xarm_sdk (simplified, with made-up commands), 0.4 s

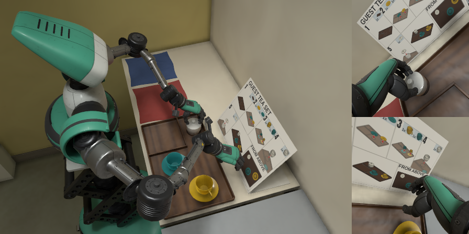R 521 -247 121, 6 10 -99, 94 -35 2, 45, tips 15 17 125, 21 77 125, 4 77 126, -13 77 122, -28 79 110. L 457 34 79, 1 0 -100, -99 17 -1, 43, tips 15 -18 124, 21 -75 125, 4 -77 125, -13 -76 122, -28 -77 110. Base. Camera 191 -834 1142, 13 65 -75, 96 -26 -5
right.set_servo_cartesian([521.1, -246.8, 120.7, 178.6, -6.8, 70.0])
right.set_gripper_position(397)
right.move_thumb(14.9, 17.0, 124.6)
right.move_index(21.0, 76.6, 125.4)
right.move_middle(4.0, 77.1, 125.7)
right.move_ring(-12.8, 77.4, 121.9)
right.move_little(-27.5, 79.1, 109.6)
left.set_servo_cartesian([456.8, 33.8, 79.1, -179.4, 0.1, -99.6])
left.set_gripper_position(381)
left.move_thumb(15.0, -18.0, 124.1)
left.move_index(21.0, -75.4, 124.8)
left.move_middle(3.9, -76.8, 125.0)
left.move_ring(-12.7, -76.2, 121.8)
left.move_little(-27.6, -76.9, 109.7)
base.move(0.0, 0.0, 0.0)

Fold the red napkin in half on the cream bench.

right.set_servo_cartesian([522.0, -241.8, 121.3, 178.6, -6.7, 70.0])
right.set_gripper_position(396)
right.move_thumb(14.8, 17.0, 124.6)
right.move_index(21.0, 75.8, 125.4)
right.move_middle(4.0, 77.4, 125.0)
right.move_ring(-12.8, 77.3, 121.9)
right.move_little(-27.5, 79.0, 109.6)
left.set_servo_cartesian([456.4, 34.3, 82.9, -179.4, 0.1, -99.6])
left.set_gripper_position(400)
left.move_thumb(15.1, -17.3, 124.1)
left.move_index(20.9, -76.0, 124.8)
left.move_middle(3.9, -77.8, 125.0)
left.move_ring(-12.6, -77.0, 121.7)
left.move_little(-27.6, -79.4, 108.8)
